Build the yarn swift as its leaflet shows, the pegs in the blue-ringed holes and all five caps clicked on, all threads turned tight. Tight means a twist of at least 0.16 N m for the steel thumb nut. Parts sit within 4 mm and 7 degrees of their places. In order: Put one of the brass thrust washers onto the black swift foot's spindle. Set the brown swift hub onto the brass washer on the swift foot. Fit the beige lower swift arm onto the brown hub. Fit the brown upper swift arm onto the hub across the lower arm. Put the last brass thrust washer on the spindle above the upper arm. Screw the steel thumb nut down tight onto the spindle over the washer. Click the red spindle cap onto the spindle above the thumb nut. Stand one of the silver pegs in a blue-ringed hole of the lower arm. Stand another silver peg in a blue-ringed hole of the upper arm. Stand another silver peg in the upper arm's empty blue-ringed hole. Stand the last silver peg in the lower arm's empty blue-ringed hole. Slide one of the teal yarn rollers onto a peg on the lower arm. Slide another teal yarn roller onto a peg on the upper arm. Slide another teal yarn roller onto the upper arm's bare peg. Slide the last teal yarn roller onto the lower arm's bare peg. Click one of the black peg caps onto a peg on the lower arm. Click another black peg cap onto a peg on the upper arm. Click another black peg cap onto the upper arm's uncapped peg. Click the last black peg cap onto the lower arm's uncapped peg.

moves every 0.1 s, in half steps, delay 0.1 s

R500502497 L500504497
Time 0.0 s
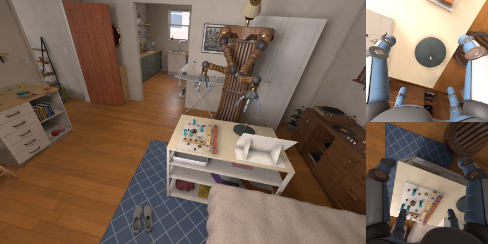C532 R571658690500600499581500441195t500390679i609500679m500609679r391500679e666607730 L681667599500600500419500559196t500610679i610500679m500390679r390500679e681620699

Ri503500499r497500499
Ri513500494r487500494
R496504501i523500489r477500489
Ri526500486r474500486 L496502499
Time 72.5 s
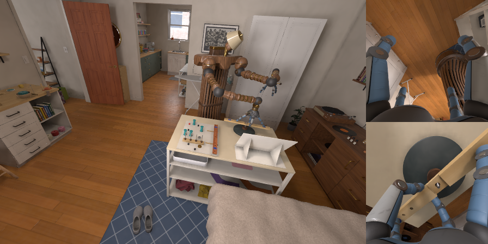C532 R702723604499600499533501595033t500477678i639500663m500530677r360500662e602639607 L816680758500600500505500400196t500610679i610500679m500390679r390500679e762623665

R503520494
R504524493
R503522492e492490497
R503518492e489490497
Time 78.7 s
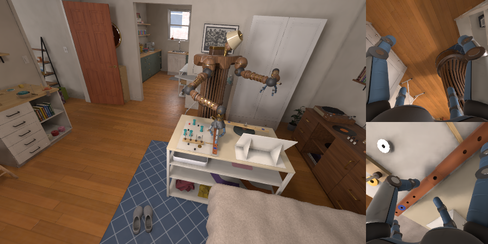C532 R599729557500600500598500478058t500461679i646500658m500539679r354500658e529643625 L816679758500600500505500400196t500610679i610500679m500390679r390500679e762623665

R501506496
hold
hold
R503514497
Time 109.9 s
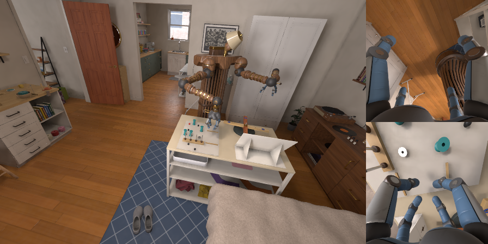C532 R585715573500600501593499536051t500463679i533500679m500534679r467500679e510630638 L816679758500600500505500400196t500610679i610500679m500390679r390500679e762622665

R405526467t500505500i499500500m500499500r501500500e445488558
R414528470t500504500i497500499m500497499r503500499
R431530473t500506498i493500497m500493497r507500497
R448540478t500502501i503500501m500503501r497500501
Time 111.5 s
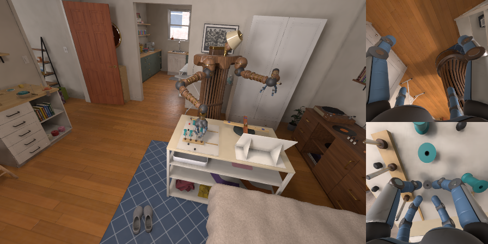C532 R559731565500600500594500535044t500469679i532500679m500532679r469500679e506638644 L816679758500600500505500400196t500610679i610500679m500390679r390500679e762623665

R501524499
R503532497
R503536497
R501532496
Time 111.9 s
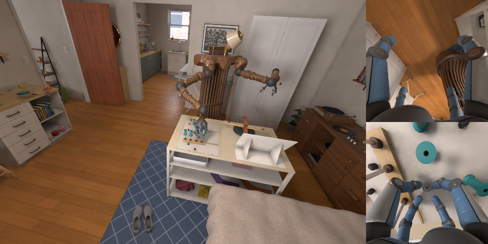C532 R559737565500600500594500535044t500469679i532500679m500532679r469500679e507641644 L816679758500600500505500400196t500610679i610500679m500390679r390500679e762623665

R501526496e474494528
R501520496e473492530
R501518499e472492531
R503514497e472492531
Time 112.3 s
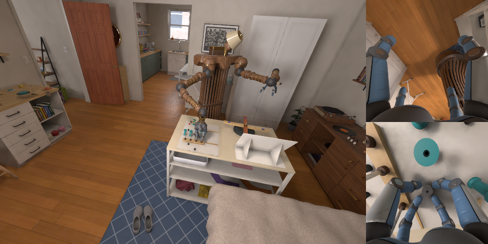C532 R559742565500600500594500535044t500469679i532500679m500532679r469500679e507643644 L816679758500600500505500400196t500610679i610500679m500390679r390500679e762623665

R501510496e473486527
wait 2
R501504496
hold
Rt500503500i497500500m500497500r503500500
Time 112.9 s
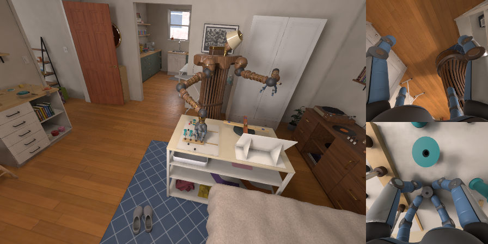C532 R559743565500600500594500535044t500469679i532500679m500532679r469500679e508644643 L816679758500600500505500400196t500610679i610500679m500390679r390500679e762623665

Rt500505500i495500500m500495500r505500500
Rt500505500i495500500m500495500r505500500
Rt500505500i494500500m500495500r505500500
Rt500505500i494500500m500495500r505500500
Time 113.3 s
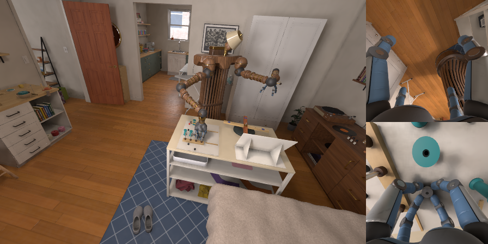C532 R559743565500600500594500535033t500474679i526500679m500526679r474500679e508643643 L816679758500600500505500400196t500610679i610500679m500390679r390500679e762623665

Rt500505500i494500500m500495500r505500500
Rt500501500i499500500m500494500r505500500
Rt500503499i495500498m500496498r504500498
Rt500507497i490500495m500491495r509500495
Rt500511494i484500492m500486492r514500492
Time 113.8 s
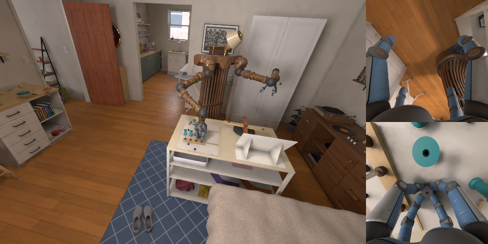C532 R559743565500600500594500535027t500476680i524500680m500523680r477500679e508643643 L816679758500600500505500400196t500610679i610500679m500390679r390500679e762623665

Rt500511494i484500491m500485492r514500492
hold
hold
R503484497i485500492
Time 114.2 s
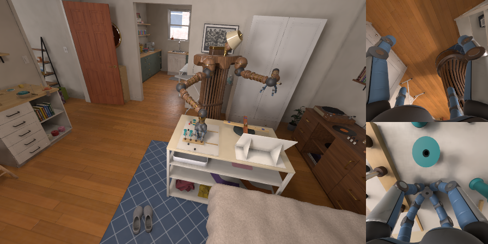C532 R559743565500600500594500535026t500478679i523500679m500523679r478500678e508644643 L816679758500600500505500400196t500610679i610500679m500390679r390500679e762623665

R507466499
R525450506500498500500
R548446514500494500500
R568448517500486500500e479456513
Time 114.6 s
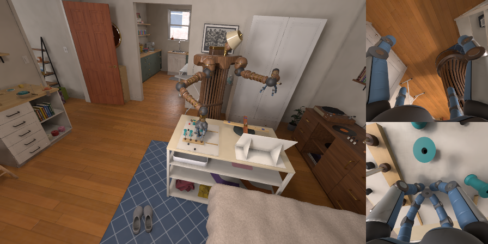C532 R563734567500600500593500536026t500478679i523500679m500523679r477500678e507639643 L816679758500600500505500400196t500610679i610500679m500390679r390500679e762623665

R578458522503478500500e486458506
R585466523503470500500e493460499
R583470522501466499500
R576476520501462499500
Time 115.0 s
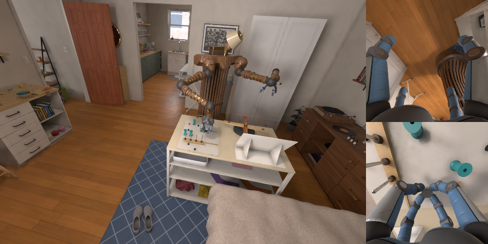C532 R580725572500600500585500553026t500478679i523500679m500523679r477500678e511633637 L816679758500600500505500400196t500610679i610500679m500390679r390500679e762623665

R565482517500462500500
R561486516500462500500
R559488517501462499500e497474500
R561488516501462499500e496468499
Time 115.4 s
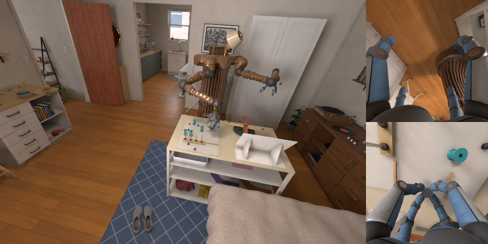C532 R594720577500600499566501575026t500478679i523500679m500523679r477500678e516631632 L816679758500600500505500400196t500610679i610500679m500390679r390500679e762622665

R561488516501464499500i485499493
R562490517501464499500
R561488516500462500500
R561490516500462500500
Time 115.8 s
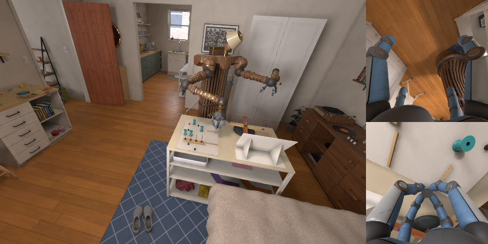C532 R607717581500600500542500591026t500478679i523500679m500523679r478500678e522629627 L816679758500600500505500400196t500610679i610500679m500390679r390500679e762623665

R561488516500462500500e509472492
R561488516501464499500e509470492
R561490516501464499500
R561492516500462500500
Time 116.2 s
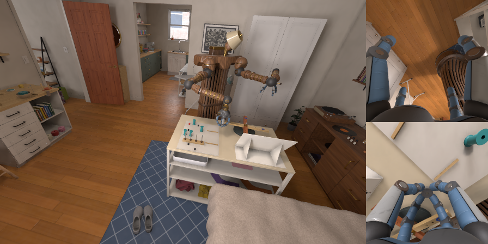C532 R620714586500600500515500599026t500478679i523500679m500523679r478500678e530627621 L816679758500600500505500400196t500610679i610500679m500390679r390500679e762623665

R561490516500462500500
R561488516500464500500
R561488516501464499500e521472487
R562490517501462499500
